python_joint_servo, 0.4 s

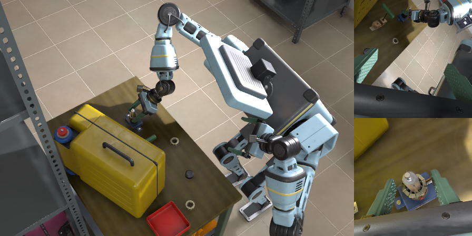R joints -6 130 14 133 26 -54 -59, 532 -356 68, 72 -17 -68, -24 -97 -1, 57. L joints 110 37 -13 136 -70 92 53, 342 116 376, 20 -81 -55, -77 -47 42, 110. Torso joints 248. Base. Camera 1002 672 1630, -33 -48 -82, -85 53 4
right.servo_j([-0.107, 2.265, 0.244, 2.328, 0.453, -0.942, -1.025])
right.gripper.move(0.057)
left.servo_j([1.916, 0.650, -0.225, 2.376, -1.228, 1.598, 0.931])
left.gripper.move(0.110)
torso.move(0.248)
base.move(0.000, 0.000, 0.000)

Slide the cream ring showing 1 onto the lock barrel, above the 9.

right.servo_j([-0.022, 2.259, 0.214, 2.385, 0.495, -0.955, -1.046])
left.servo_j([1.915, 0.650, -0.224, 2.377, -1.228, 1.598, 0.931])
